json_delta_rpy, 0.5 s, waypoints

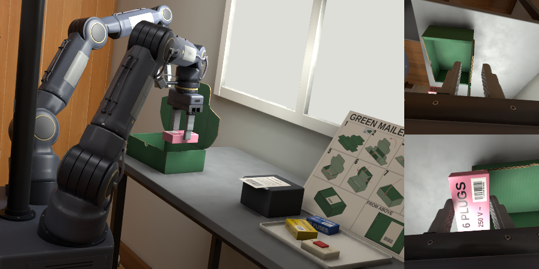R 449 74 124, 0 0 -100, -10 99 0, 51. L 524 357 219, 1 -35 -94, 99 10 -3, 31. Base. Camera -486 -1507 524, 52 82 -21, 85 -51 13

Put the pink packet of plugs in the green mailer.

{"right": {"position": {"x": 16.2, "y": 140.0, "z": -24.0}, "rotation": {"roll": 0.1, "pitch": -0.2, "yaw": 0.3}, "grip": 0.44}, "left": {"position": {"x": 0.0, "y": 0.1, "z": -0.1}}}
